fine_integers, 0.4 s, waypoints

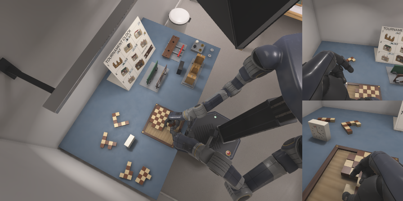R 511 -79 54, 36 42 -83, 77 -64 1, 19, tips 15 23 124, 15 71 126, 7 43 71, -10 40 63, -22 39 57. L 523 1 392, -19 -61 -77, -96 29 0, 39, tips 15 -10 124, 16 -83 125, 6 -44 74, -10 -40 66, -22 -40 59. Base. Camera 710 122 1208, -10 -33 -94, -97 22 2
51118,-7944,5365,-25272,-11936,-7815,1933,1470,2274,12418,1516,7110,12571,658,4304,7149,-988,4001,6276,-2161,3915,5656,52316,144,39155,15029,-20324,5471,3856,1484,-993,12420,1552,-8344,12542,642,-4354,7409,-1012,-4009,6585,-2164,-3953,5926,0,0,0

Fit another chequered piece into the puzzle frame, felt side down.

51163,-7868,5755,-25272,-11934,-7812,1922,1483,2201,12419,1513,7094,12567,660,4397,7403,-990,4003,6511,-2162,3917,5891,52324,189,39221,15031,-20325,5468,3882,1490,-955,12421,1555,-8358,12543,644,-4344,7373,-1017,-4000,6580,-2097,-3966,5877,-6,-21,5
